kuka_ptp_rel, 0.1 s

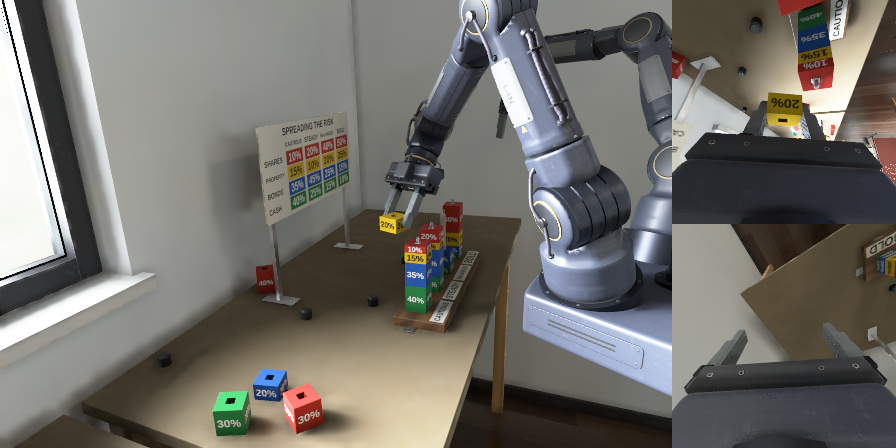R joints 10 30 10 61 -24 79 -8, 578 -330 324, 17 2 -99, -11 99 0, 110. L joints -22 23 -14 111 -50 73 135, 392 298 217, -8 57 -82, -99 -14 0, 44. Torso joints 535. Base. Camera -318 910 493, 80 -52 -29, -56 -83 -6

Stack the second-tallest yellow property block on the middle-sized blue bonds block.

L: PTP_REL {A1 -1.41, A2 0.26, A3 1.20, A4 0.33, A5 -0.80, A6 -0.34, A7 -1.01}
L: GRIP(33.0)
